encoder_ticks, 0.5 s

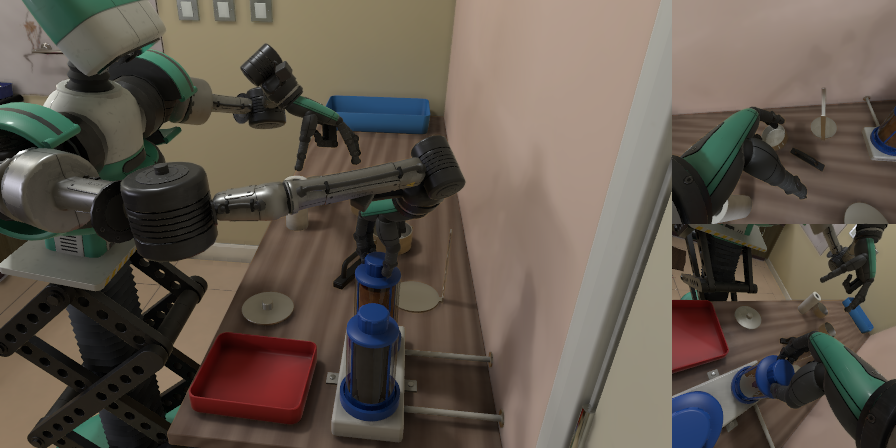R joints 103 28 -92 54 130 -98 -96, 556 -138 202, 1 -1 -100, -58 81 -1, 34, tips 16 23 124, 24 71 126, 6 72 126, -10 43 56, -22 41 51. L joints 70 48 -44 137 51 -108 96, 440 122 261, 15 -31 -94, -90 -43 0, 96, tips 15 12 123, 23 -106 124, 6 -106 125, -10 -40 66, -21 -39 60. Torso joints 235. Base. Camera 571 -840 656, -10 87 -48, 99 12 0
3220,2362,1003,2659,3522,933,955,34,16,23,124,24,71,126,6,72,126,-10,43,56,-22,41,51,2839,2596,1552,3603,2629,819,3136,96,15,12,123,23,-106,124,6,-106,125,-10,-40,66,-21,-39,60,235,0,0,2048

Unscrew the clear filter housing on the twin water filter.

3219,2362,1004,2659,3522,933,955,19,14,51,114,22,54,121,5,57,119,-10,42,56,-21,41,51,2839,2596,1551,3601,2628,820,3135,96,15,12,123,23,-106,124,6,-106,125,-10,-40,67,-21,-39,60,235,0,0,2048
